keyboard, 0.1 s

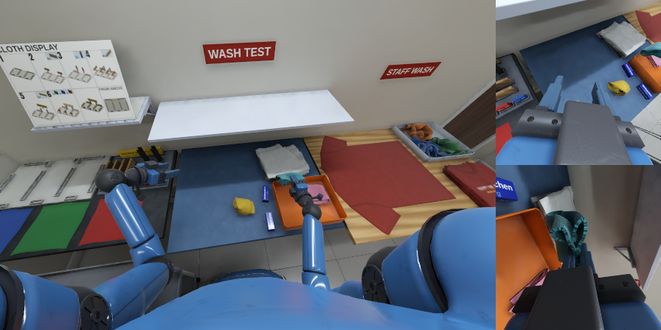R 233 722 474, -12 31 94, -4 -95 31, 11. L -333 576 427, 42 62 66, 85 0 -53, 58. Base. Head -6 52. Camera 1671, 0 79 62, 100 0 0

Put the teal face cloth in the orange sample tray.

R> d3 f12 x6
